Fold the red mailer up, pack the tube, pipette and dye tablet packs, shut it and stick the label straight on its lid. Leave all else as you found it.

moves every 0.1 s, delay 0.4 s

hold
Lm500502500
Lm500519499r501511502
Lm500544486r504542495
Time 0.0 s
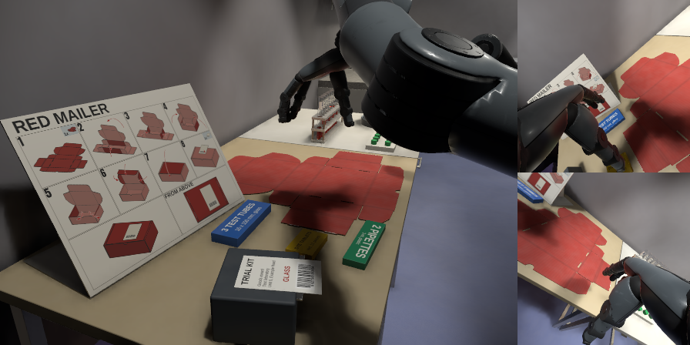C521 R612567513500600500412500548096t517487622i529606624m506607625r482607621e687581474 L528544441500600501588501453096t517513622i529394623m506393625r482393621e536514341

Li500501500m500555464r505563468
Lm500542457r504552450
Lm500519469r501524456
hold
Lm500501494r500501493
Lm500500495r500499495
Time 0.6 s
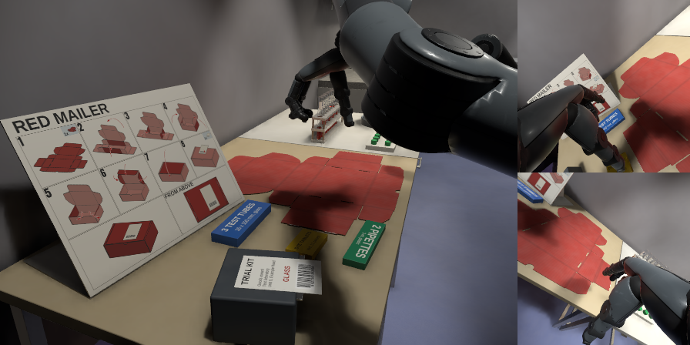C521 R612567513500600499412501548096t517487622i529606624m506607625r482607621e687581474 L528544441500600501588501453073t517513622i529395624m506451592r487456592e536514341

Rm500498500
Rm500481499r501490501
Rm500456486r504458495
Ri500499500m500445464r505437468
Rm500458457r504448448
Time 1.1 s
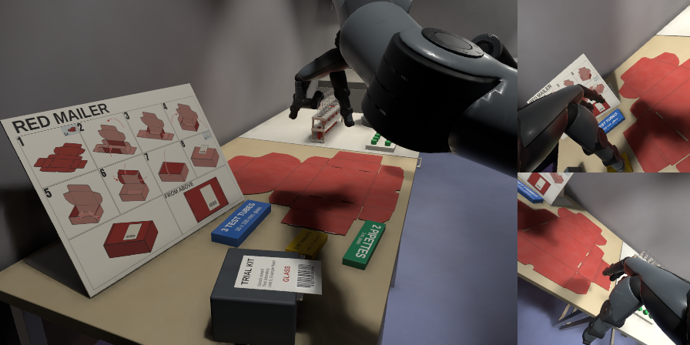C521 R613567513500600499412501548096t517487622i529606624m506607625r482607621e687581474 L528544441500600501588501453071t517513622i529395624m506456575r487460567e536514341

Rm500481469r501476454
hold
Rm500499494r500500492
Rm500500495
R500498500 L500498500
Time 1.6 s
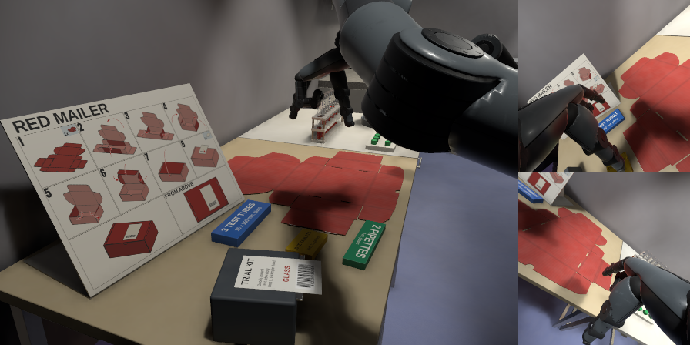C521 R613567513500600500412501548071t517487622i529605624m506545582r487540575e687581474 L528544441500600501588501453071t517513622i529395624m506456575r487459567e536514341

R500493500e500493500 L500493500e500493500
R500487500e500487499 L500487500e500486500
R500481499e500481499 L500481499e500481500
R500476499e500478501 L500476499e500478500
R500472500e499475503 L500472500e501476501
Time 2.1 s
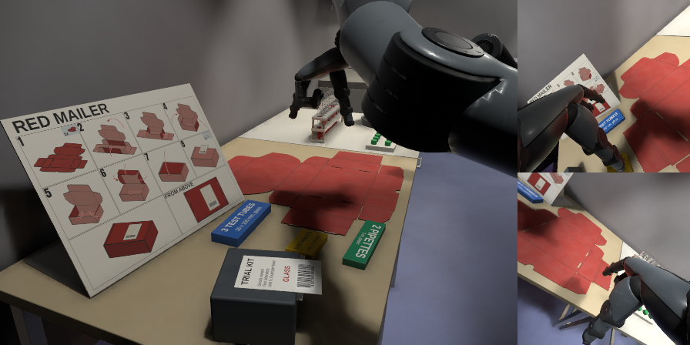C521 R612565513500600499412501548071t517487622i529605624m506544575r487540567e687579474 L528543441500600501588501453071t517513622i529395624m506456575r487459567e536513341

R500475500e500477502 L501475500e501477501
R500479500e500480500 L501479500e500480500
R500480500e500480499 L500480500e500480500
R500479500e500479499 L499480500e500479500
R500478499e500478500 L500478499e500478500
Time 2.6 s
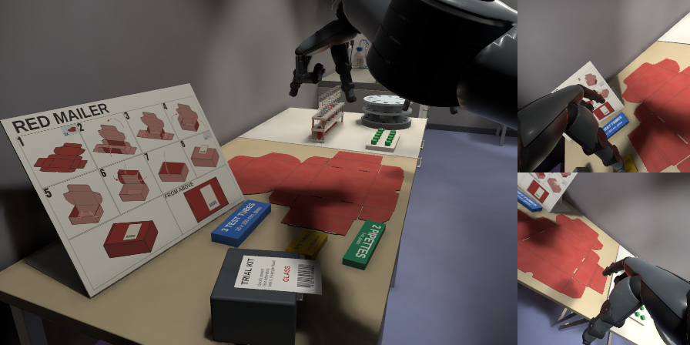C521 R612553513500600499412501548071t517487622i529605624m506544575r487540567e687567475 L528530441500600501588501453071t517513622i529395624m506456575r487459567e536502341

R500478499e500479500 L500478499e500478500
R500479500e500479500 L500479500e500479500
R500480500e501479500 L500480500e500479500
R500480500e501480500 L500480500e500480500
R500481500e500481500 L500481500e500481500
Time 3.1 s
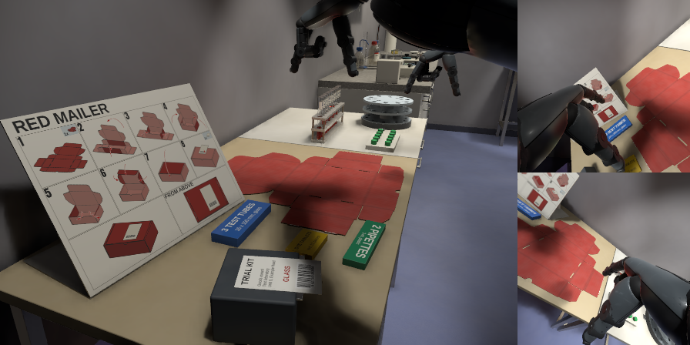C521 R612541513500600499412501548071t517487622i529605624m506544575r487540567e687556475 L528519440500600501588501453071t517513622i529395624m506456575r487459567e536490341

R500480500e500481500 L500481500e500481500
R500484500e500483498 L500484500e499482500
R500489500e501487496 L500489500e499485499
hold
L500499499
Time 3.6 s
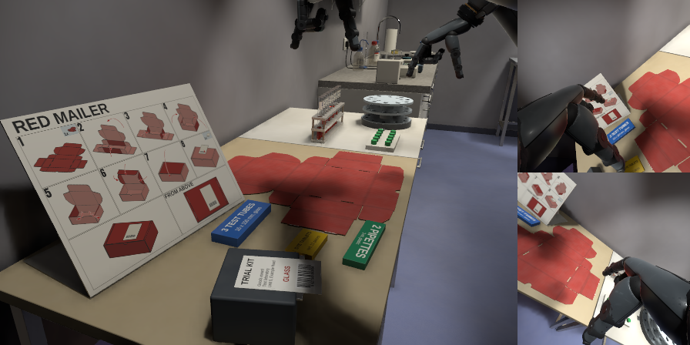C521 R612531513500600499412501548071t517487622i529605624m506544575r487540567e687545475 L528508441500600501588501453071t517513622i529395624m506456575r487459567e536479341

hold
hold
hold
R501497499t500503501i499492501 L500497500t500497501i499508502
R500496499t500508502i499486502 L500496500t500492502i499514502
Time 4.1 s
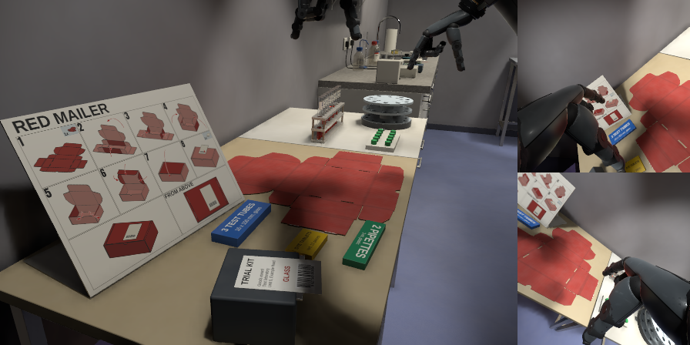C521 R612528513500600499412501548071t517487622i529605624m506544575r487540567e687542474 L528506440500600501588501453071t517513622i529395624m506456575r487459567e536476341

R500497500t500512502i499484498 Lt500488501i499515498
Rt500511501i499487493 Lt500489501i499511495
Rt500510497i499489486e497502500 L500499500t500490497i499510488
Rt500509492i499490487 Lt500490491i499511486
Rt500511487i499490492 Lt500487485i499511489
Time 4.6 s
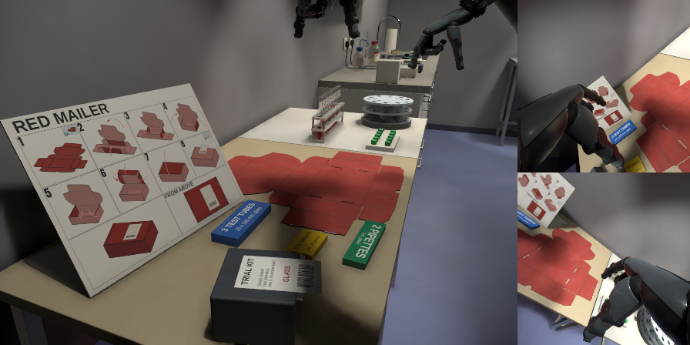C521 R613527513500600499412501548056t517495624i528591625m506544575r487540567e687541475 L528505441500600501588501453056t517505624i528409625m506456575r487459567e536475341

Rt500511486i499489497 Lt500489487i499510495
Rt500511491i499490499 Lt500489492i499510499
Rt500511496i499488500 Lt500490497i499512500
Rt500510499i499495500 L501500500t500490499i499505500
Rt500510500i499495500 L503502501502500498500t500490500i499505500
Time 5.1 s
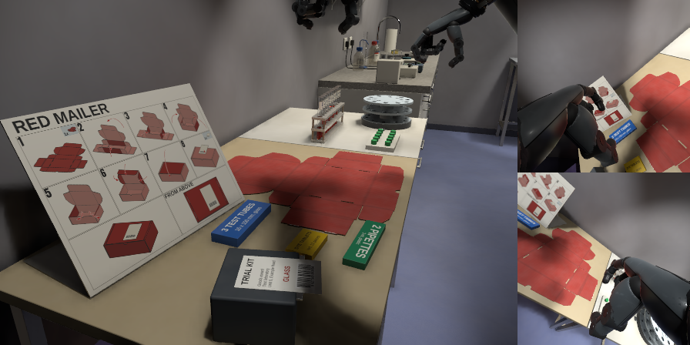C521 R613527513500600499412501548029t517512612i526573609m506544575r487540567e686542475 L528504441500600501588501453028t517486611i526426609m506456575r487459567e536475341

Rt500508500 L506504504505499495500i500503500
Rt500504500 L510505506507498492500t500497500i500501500
Rt501501498i500494497m500500499r500501499 L514507509510497488500t501500498i500506497m500500499r500500499e496510495
Rt500498500i500500499m500500501r500501500 L519508511513497484500t500502499i500501500m500500501r500501500e495512494
Rt500500499i500500499m500500501 L523507512514495480500t500499500m500500501e495513494
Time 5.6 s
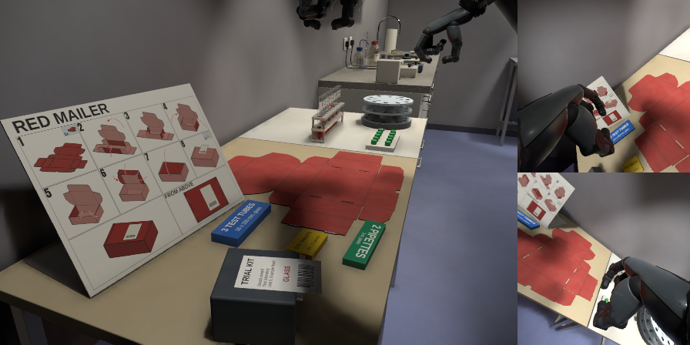C521 R613527513500600499412501548009t517528608i525562609m506544575r487540567e686542475 L529505442503600504589499454008t517472608i525437609m506456575r487459567e536476341

Rt501506498i500496498m500500498r500500499 L527504512516493476500t500494498i499504498m500500499r500500499e494517492
Rt500503500i500501501m500500499r500499500 L529501512518492472500t500498501i500499501m500500499r500499500e493521490
Rt500503499i500499500 L531497512519490467500t500498499i500502499e493523487
Rt499499501i500504502m500500501r500500501 L530491510518488462500t499501501i500497502m500500501r500500501e494524486
Rm500500501 L529485508517486457500t500500501i500498501e495526487
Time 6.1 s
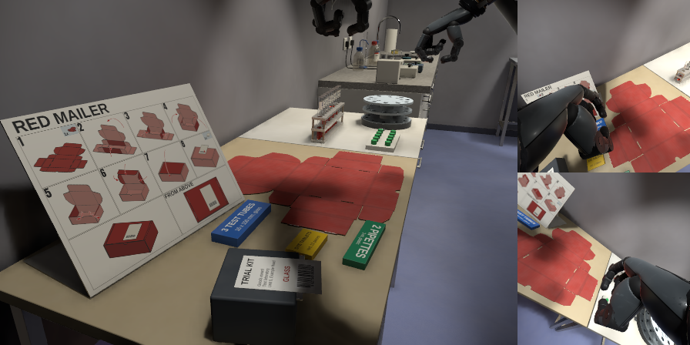C521 R613527513500600499412501548005t518530607i525559607m506544575r487541566e686542475 L541508448532590528589481459005t517470607i525440608m506456575r487460566e533483338

L525478505516484452500e495528483
L520471502515483447500e497530482
L512464498514482442500e498530482
L502456494513483434500e500534481
L490447490513484429500e502532481
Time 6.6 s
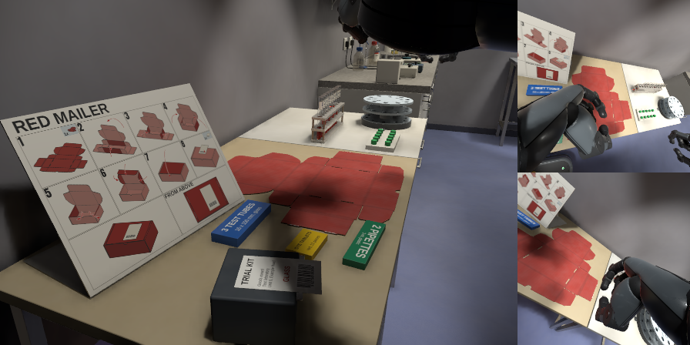C521 R613527513500600499412501548004t517532607i525561609m506544575r487540567e686542474 L558500455569535564566434465004t517469608i525439609m506456575r487460567e530496331

L475443486514486428500e503528481
L462445482515488430500e504526485
L449453480514489431500e504523487
L437467479513489431500e505522488
L430487478511489431500
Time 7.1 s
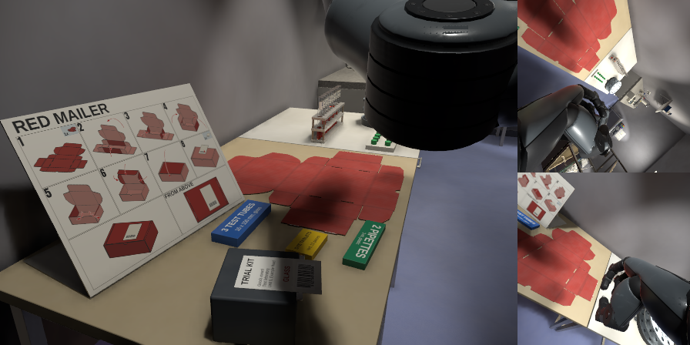C521 R612527513500600499412501548004t517531607i525561609m506544575r487540567e686542474 L555472452529447580475415453004t517468608i525439609m506456575r487460567e530510321

L428507477508489431500
L431526476506489432500e507520489
L437543476504488434500e508521489
L449557476502487437500e508519490
L459566473500486439500e508517488
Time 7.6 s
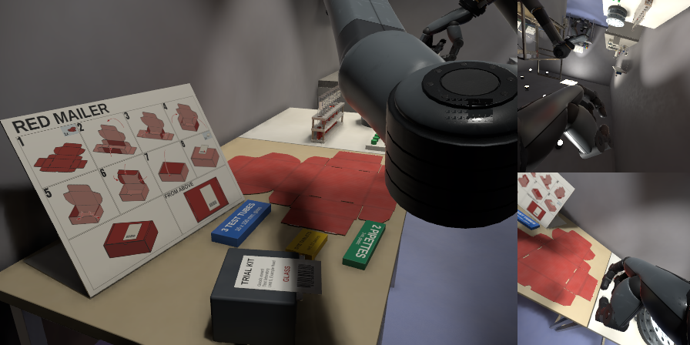C521 R613527513500600499412501548004t517531607i525561609m506544575r487540567e686542475 L519460440438455564428501431004t517468608i525439609m506456575r487460567e533521314

L469567469499484444500
L477563464498482451500
L483558460497480456500
L488552457497479461500
L493547456496479465500
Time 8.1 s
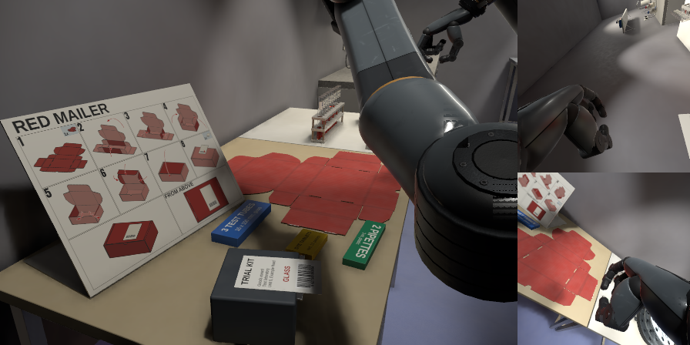C521 R613527513500600499412501548004t517531607i525561609m506544575r487540567e686542475 L492493425422543545488560421004t517468608i525439609m506456575r487460567e537530307

L499542458496479468500
L503536461495481472500
L506531463495482476500
L507526467495484480500
L508521471495486483500
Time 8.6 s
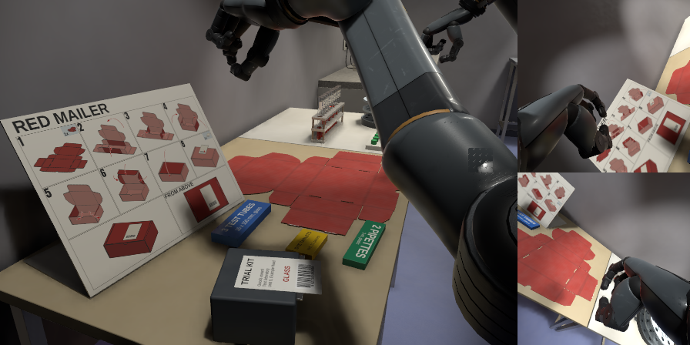C521 R612527513500600499412501548004t517531607i525561609m506544575r487540567e686542475 L488522401459589519556541428004t517468608i525439609m506456575r487460567e541535300

L508517475495488485500
L507513480495490488500
L506510485496493491500
L504506490498495495500
L503503494498497497500
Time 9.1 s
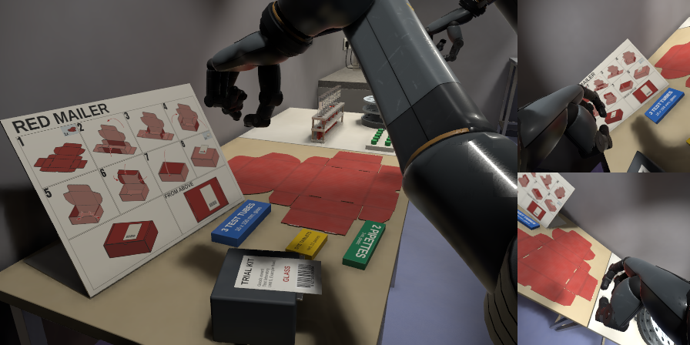C521 R613527513500600499412501548004t517531607i525561609m506544575r487540567e686542475 L493536384491599504583510446004t517468608i525439609m506456575r487460567e544537295

hold
hold
hold
R499500499
R496499498501497501500
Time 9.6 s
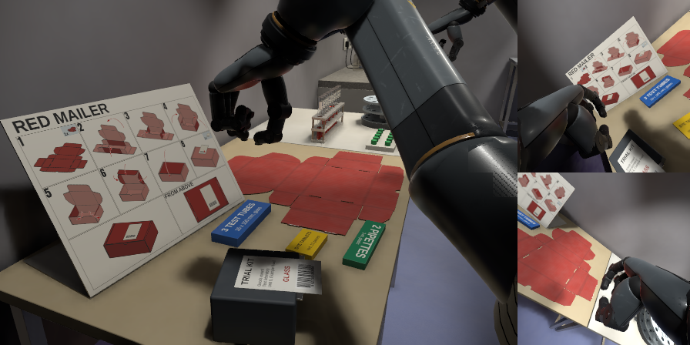C521 R613527513500600499412501548004t517531607i525561609m506544575r487540567e686542475 L496539379500600500588500453004t517468608i525439609m506456575r487460567e545537294

R492499496503493502500
R486498494504490503500e499500500
R480498491506486505500e500499500
R475497487507482507500e499501500
R471495483509478509500e497502500
R466493480510476511500e495502501
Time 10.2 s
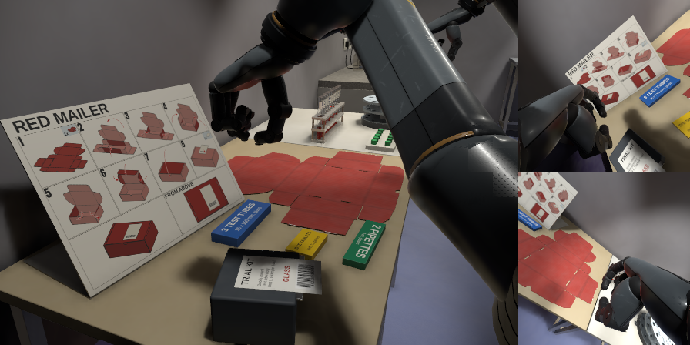C521 R610527512498600502409498542004t517531607i525561609m506544575r487540567e685542475 L496539379500600500588500453004t517468608i525439609m506456575r487460567e545537294

R462491476511474514500e495502501
R459488471513473518500e495504500
R459484467513473521500e495504499
R460480464513474523500e494504499
R460476462513475526500e493504500
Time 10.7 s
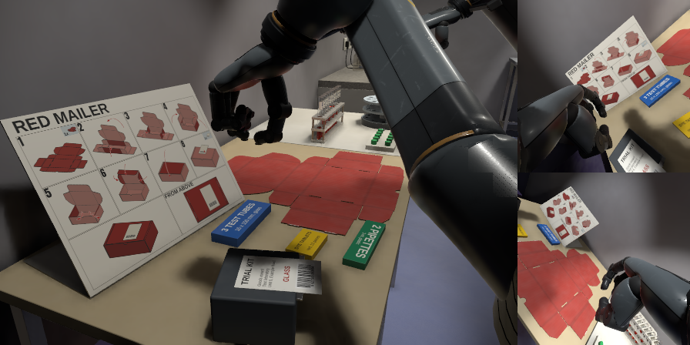C521 R594524504480597514402479503004t517531607i525561609m506544575r487540567e684542476 L496539379500600500588500453004t517468608i525439609m506456575r487460567e545537294

R463473463511479529500e493506499
R465470466509483531500e493506499
R469469471507489532500e493507498
R472469478505495531500e493505499
R475472487503501529500e492506498
